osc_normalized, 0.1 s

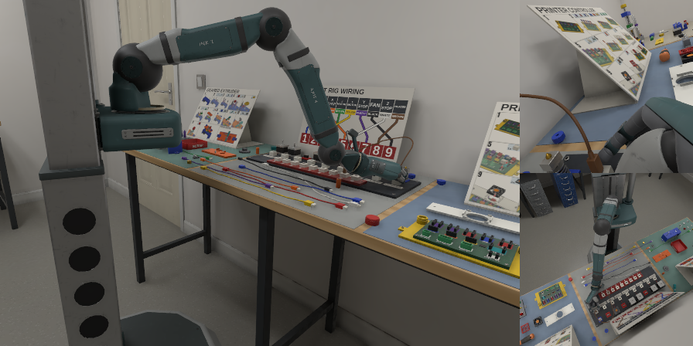R 744 -245 36, 85 27 -45, 30 -95 -1, 9, tips 16 30 125, 15 64 125, 7 43 73. Base. Camera -56 -866 297, 45 85 -27, 88 -47 3

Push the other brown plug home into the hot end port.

[0.004, -0.002, 0.028, 0.000, 0.000, 0.000, 0.82, 0.000, 0.000, 0.000, 0.000, 0.000, 0.000, 0.000, 0.000, 0.000, 0.000, 0.000, 0.000]
